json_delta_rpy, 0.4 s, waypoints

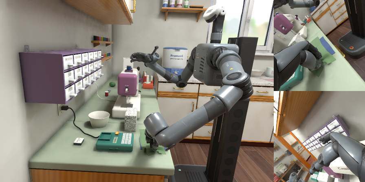R 507 -58 385, 0 99 -14, 99 3 17, 96, tips 17 -13 122, 29 106 124, 6 107 125, -18 107 121. L 427 437 17, 0 -12 -99, -2 99 -12, 2, tips 17 -39 123, 24 -57 124, 6 -57 124, -13 -41 65. Camera 502 1168 477, 2 -97 -25, -100 -3 4

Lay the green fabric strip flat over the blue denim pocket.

{"right": {"position": {"x": 0.0, "y": 0.3, "z": 0.3}}, "left": {"position": {"x": -0.4, "y": 6.2, "z": 0.0}, "rotation": {"roll": 0.1, "pitch": 0.1, "yaw": -0.1}, "grip": 0.35, "thumb": {"thumb_x": 0.6, "thumb_y": 21.4, "thumb_z": 0.0}, "index": {"index_x": 1.4, "index_y": -11.9, "index_z": 0.0}, "middle": {"middle_x": 0.0, "middle_y": -11.9, "middle_z": 0.6}, "ring": {"ring_x": -0.1, "ring_y": 0.2, "ring_z": 1.2}}}
